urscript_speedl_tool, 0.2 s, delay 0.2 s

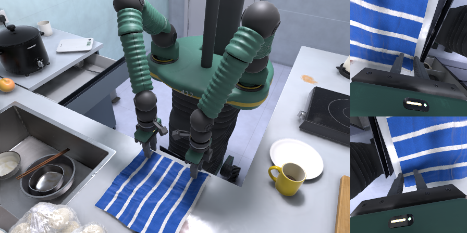R -95 790 642, 0 100 1, -49 1 -87, 30. L 81 790 549, -1 100 0, 50 0 87, 30. Base. Camera 1669, 0 68 73, 100 0 0

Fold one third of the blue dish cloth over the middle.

speedl(in_tool([0.001, 0.001, 0.025, 0.00, 0.00, 0.00]), a=5) # right
rq_move(184) # right
speedl(in_tool([-0.001, 0.001, 0.021, 0.00, 0.00, 0.00]), a=5) # left
rq_move(186) # left
set_base([0.000, 0.000, 0.00])
